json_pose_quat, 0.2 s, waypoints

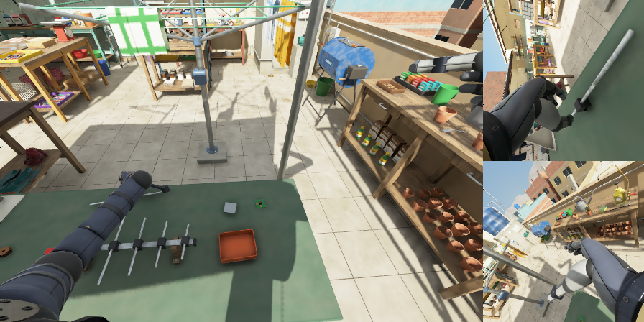R 460 -210 634, 81 49 -33, 48 -87 -11, 96, tips 15 -12 123, 21 106 124, 4 106 125, -13 107 122, -28 104 102. L 531 590 63, -27 60 -76, -91 -42 -1, 22, tips 14 -21 124, 15 -72 125, 6 -44 74, -10 -40 66, -22 -39 60. Base. Camera 131 16 721, 71 14 -69, 20 -98 0
{"right": {"position": [0.460, -0.210, 0.634], "rotation": [0.186, -0.796, -0.171, -0.550], "gripper": 0.096, "thumb": [0.015, -0.012, 0.123], "index": [0.021, 0.106, 0.124], "middle": [0.004, 0.106, 0.125], "ring": [-0.013, 0.107, 0.122], "little": [-0.028, 0.104, 0.102]}, "left": {"position": [0.531, 0.590, 0.063], "rotation": [0.190, -0.789, 0.506, 0.292], "gripper": 0.022, "thumb": [0.014, -0.021, 0.124], "index": [0.015, -0.072, 0.125], "middle": [0.006, -0.044, 0.074], "ring": [-0.010, -0.040, 0.066], "little": [-0.022, -0.039, 0.060]}, "base": [0.000, 0.000, 0.000]}

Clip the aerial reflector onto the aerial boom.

{"left": {"position": [0.530, 0.591, 0.044], "rotation": [0.186, -0.790, 0.503, 0.295], "gripper": 0.019, "thumb": [0.015, -0.025, 0.124], "index": [0.015, -0.070, 0.125], "ring": [-0.010, -0.040, 0.065], "little": [-0.021, -0.039, 0.060]}}
